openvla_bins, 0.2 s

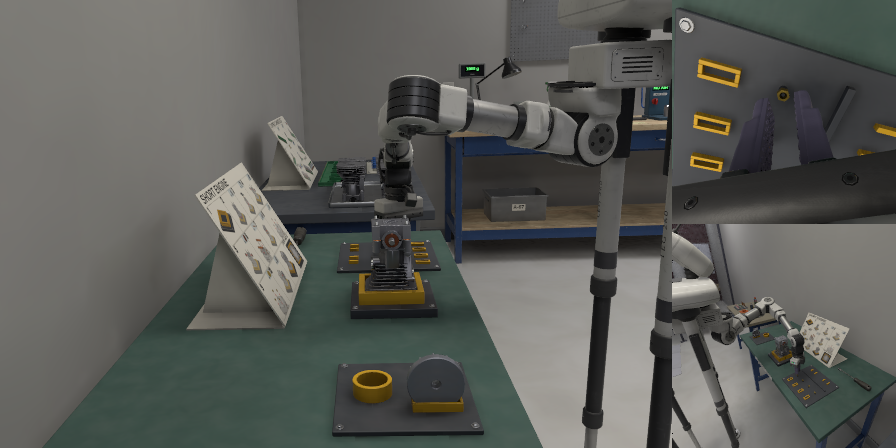R 154 57 1523, 3 97 23, -89 13 -44, 18. Base. Camera 1290, -4 -97 -23

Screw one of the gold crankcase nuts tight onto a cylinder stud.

128 135 131 129 128 128 42 128 128 128
